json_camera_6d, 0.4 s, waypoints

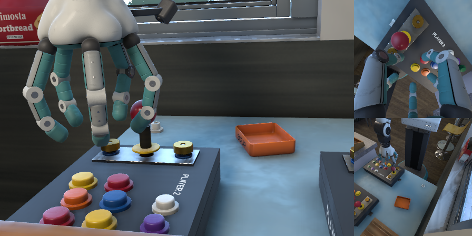R -90 4 472, 5 96 29, -40 28 -87, 73, tips 0 -45 146, 42 -14 147, 26 36 146, -26 36 147, -43 -14 146. Base. Camera 1050, -5 -96 -28
{"arm": {"position": [-0.090, 0.004, 0.472], "rotation": [0.916, 0.070, -0.395, -0.398, 0.285, -0.872], "gripper": 0.073, "thumb": [0.000, -0.045, 0.146], "index": [0.042, -0.014, 0.147], "middle": [0.026, 0.036, 0.146], "ring": [-0.026, 0.036, 0.147], "little": [-0.043, -0.014, 0.146]}, "base": [0.000, 0.000, 0.000]}

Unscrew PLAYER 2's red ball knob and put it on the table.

{"arm": {"position": [-0.071, -0.008, 0.511], "rotation": [0.917, 0.069, -0.393, -0.396, 0.284, -0.873], "gripper": 0.073, "thumb": [0.000, -0.045, 0.146], "index": [0.042, -0.014, 0.147], "middle": [0.026, 0.036, 0.146], "ring": [-0.026, 0.037, 0.146], "little": [-0.042, -0.014, 0.146]}, "base": [-0.001, 0.000, 0.000]}
